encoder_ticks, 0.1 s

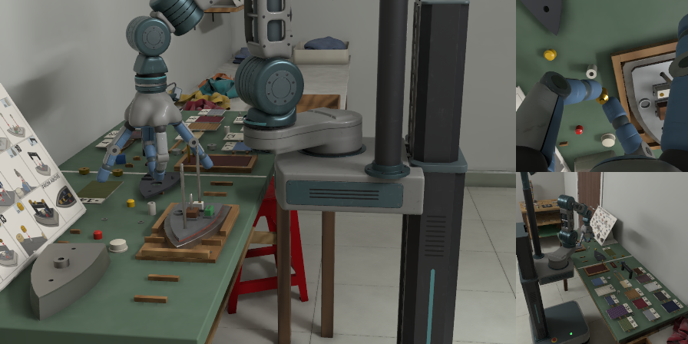R joints -42 9 -8 137 0 50 -89, 388 249 94, 1 0 -100, -53 85 0, 9, tips 0 -14 156, 106 0 152, 0 14 157, -105 0 151. Torso joints 581. Base. Camera -12 1470 493, 15 -94 -31, -99 -15 -2
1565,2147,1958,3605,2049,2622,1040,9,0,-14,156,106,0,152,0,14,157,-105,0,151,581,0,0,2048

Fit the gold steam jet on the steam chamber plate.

1490,2181,1905,3636,2045,2653,1232,0,0,-7,153,106,0,151,0,3,151,-98,0,155,581,0,0,2048
